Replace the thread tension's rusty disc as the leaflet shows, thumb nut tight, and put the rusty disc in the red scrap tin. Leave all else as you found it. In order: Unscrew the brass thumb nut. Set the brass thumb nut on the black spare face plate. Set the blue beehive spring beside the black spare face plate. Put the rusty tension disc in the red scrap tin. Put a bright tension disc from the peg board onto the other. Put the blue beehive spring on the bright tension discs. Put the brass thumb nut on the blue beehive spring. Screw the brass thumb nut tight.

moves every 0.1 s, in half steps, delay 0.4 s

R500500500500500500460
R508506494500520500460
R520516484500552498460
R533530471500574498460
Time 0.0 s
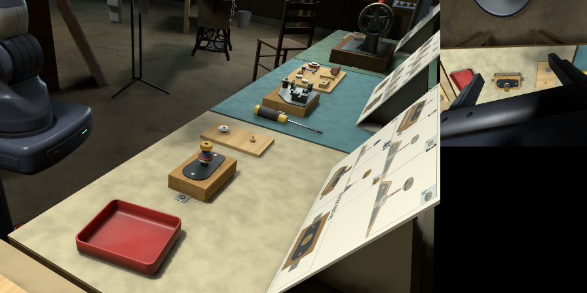C529 R460533437499600500524500597110e378473459

R545540463500580500460
R557548455500582500460
R563552450500580498466
R565556448500582498500
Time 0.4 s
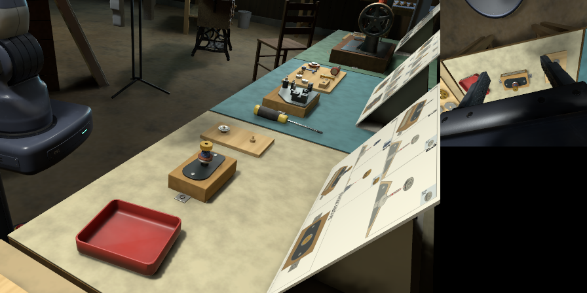C529 R464537434500600500554500584078e383473458

R565554448500582498500
R565554448500582498500
R565554448500582498500
R563556448500582500500
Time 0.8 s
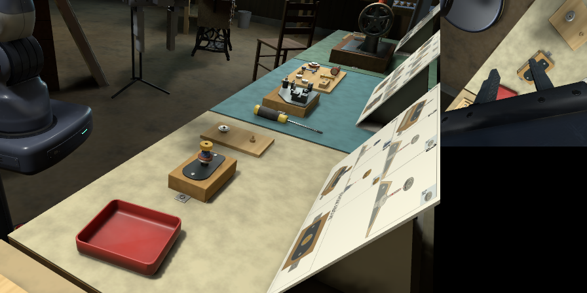C529 R478548424499600500593500536042e399474452

R559556451500582500500
R551554459500580498500
R543550467498578498500
R531544475498578498500
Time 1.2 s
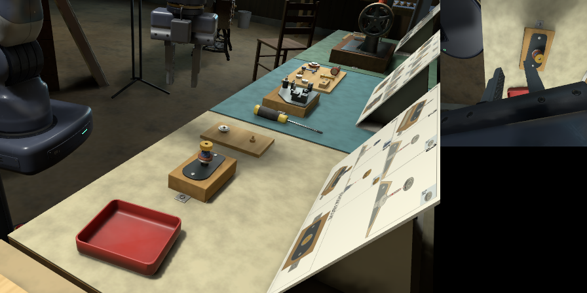C529 R492560413499600500597501474035e417479444

R520540484500576498500
R510530492500574498500
R504522496500574498500
R498512500500556500500
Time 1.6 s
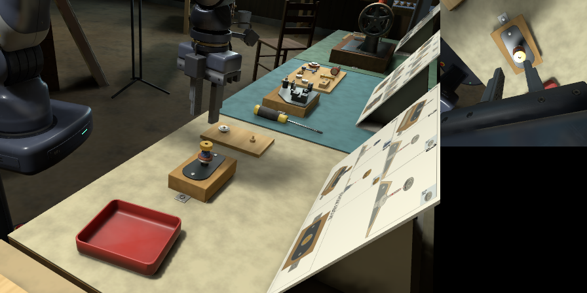C529 R502572405499600500565501424035e428486438

R498504500500526500500
hold
hold
hold
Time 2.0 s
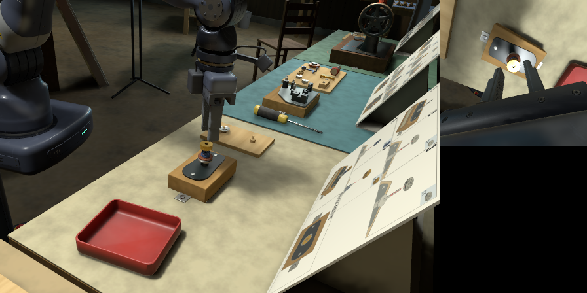C529 R503578404500600500519500402035e431488437

hold
hold
R496496500
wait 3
R496516500
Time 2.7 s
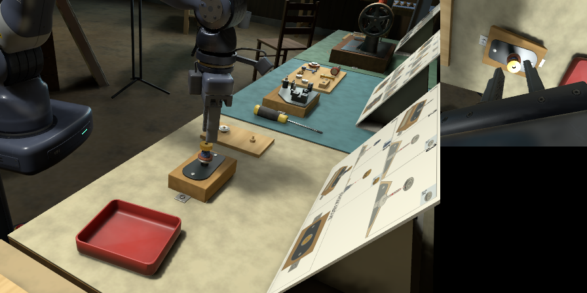C529 R503577404500600500517500401035e431488437

R492532500
R494532500
R498520500500500498465
R498510500
R496502500500500500500
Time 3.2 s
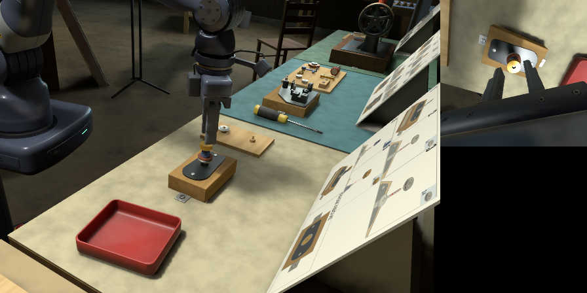C529 R502581404500600500517500401035e431488436

R498500500
R498500500500492500500
R498500500500450500500
R498500500500406500500
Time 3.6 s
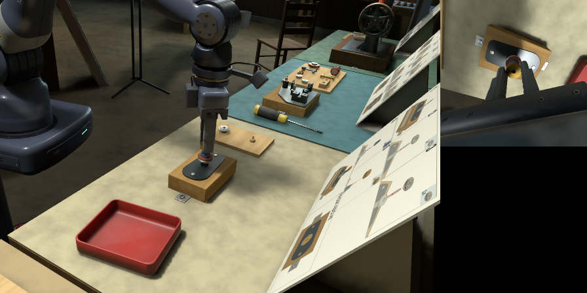C529 R502584404500600500517500401024e432488436

R498500500498386500500
R498500500498382500500
R498500500498384500500
R498500500498382500500
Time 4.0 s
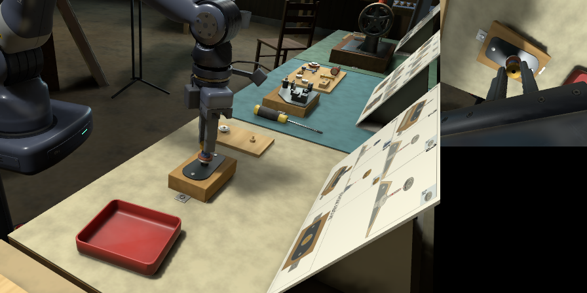C529 R502584404500600500551500414024e432488436

R498500500498382500500
R500500500498382500500
R500500500498382500500
R500498500498382500500
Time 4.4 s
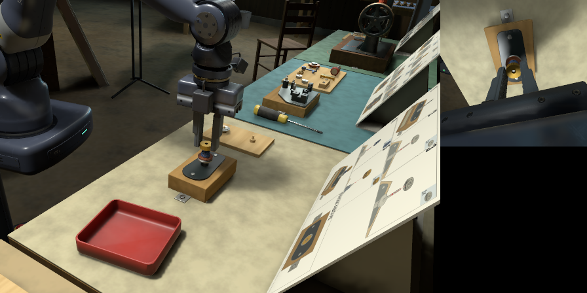C529 R502584404500600500599500486024e432488436

R500498500498382500500
R500498500498382500500
R500498500498382500500
R500498500498382500500
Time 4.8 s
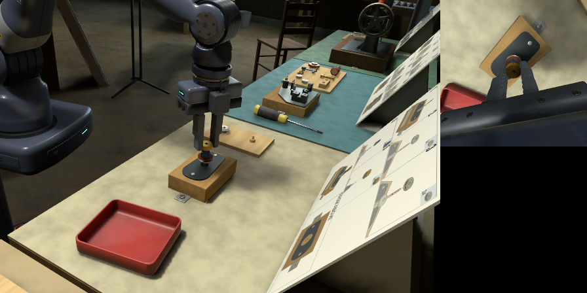C529 R502584404500600500573500569024e432488436

R500498500498382500500
R500498500498384500500
R500498500498384500500
R500498500498380500500
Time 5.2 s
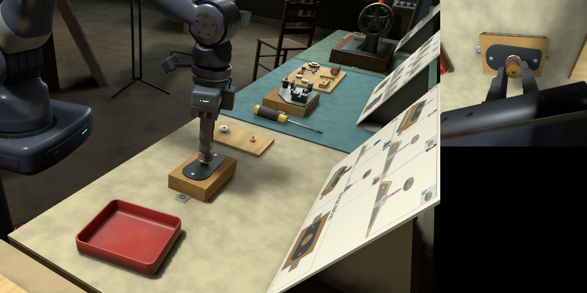C529 R502584404500600501492499600024e432488436

R500498500498382498500
R500498500498384498500
R500498500498384498500
R500498500498382498500
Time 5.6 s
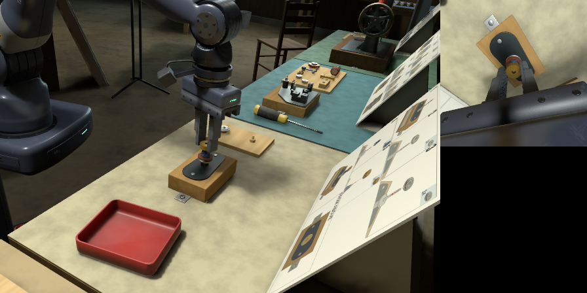C529 R502584404499600501417499556024e432489436

R500498500498380498500
R498498500500390500500
R498498500500434500500
R498498500500478500500
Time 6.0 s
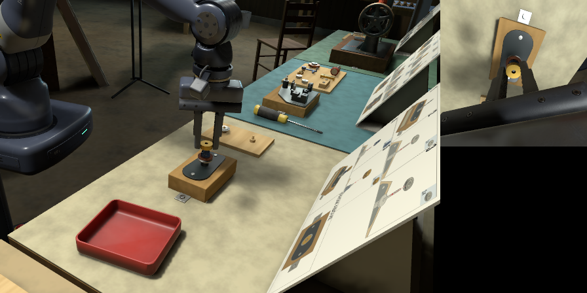C529 R502584404500600500404500471024e432488436

R498498500500496500500
hold
R498498500500500500510
R498498500500500500508
